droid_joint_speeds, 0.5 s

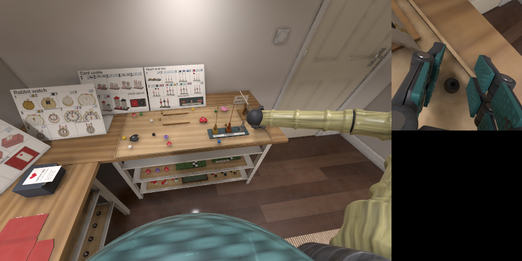R joints 103 65 57 115 37 82 112, 745 -503 43, 48 -57 -67, -77 -64 0, 38. Torso joints 574. Base. Head -7 45. Camera 131 -11 650, 70 -9 -71, -12 -99 0

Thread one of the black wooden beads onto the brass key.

[0.01, 0.00, 0.00, 0.00, 0.02, 0.00, -0.02, 0.86, 0.000, 0.000, 0.000, 0.000, 0.00, 0.00]
